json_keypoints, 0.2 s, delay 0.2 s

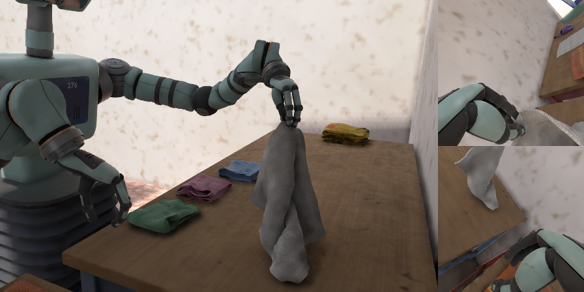R 480 -251 962, 0 0 -100, 96 26 0, 32, tips 13 17 105, 18 62 106, 3 61 105. L 685 79 1080, 25 -25 -94, -64 68 -35, 4, tips 12 -30 105, 18 -48 106, 3 -45 106. Base. Camera 867 -646 1214, -41 88 -25, 90 43 1
{"right": {"points": [479.9, -251.9, 1081.5, 454.5, -258.3, 961.6, 504.8, -244.6, 961.5], "thumb": [12.8, 16.8, 104.8], "index": [18.1, 61.8, 105.8], "middle": [3.1, 61.3, 105.5]}, "left": {"points": [655.1, 109.4, 1192.1, 677.6, 87.5, 1075.7, 692.6, 71.4, 1084.0], "thumb": [12.4, -30.3, 104.9], "index": [17.8, -48.2, 105.5], "middle": [3.3, -44.6, 106.4]}, "base": [0.0, 0.0, 0.000]}

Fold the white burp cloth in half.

{"right": {"points": [479.8, -251.9, 1081.4, 454.3, -258.3, 961.4, 504.7, -244.6, 961.3], "thumb": [12.9, 16.8, 104.8], "index": [18.1, 62.0, 105.8], "middle": [3.1, 61.4, 105.5]}, "left": {"points": [632.8, 115.3, 1258.5, 662.6, 86.3, 1145.5, 675.6, 73.6, 1154.0], "thumb": [13.0, -33.3, 104.0], "index": [17.7, -46.3, 104.8], "middle": [3.6, -42.6, 105.1]}, "base": [0.1, 0.0, 0.000]}
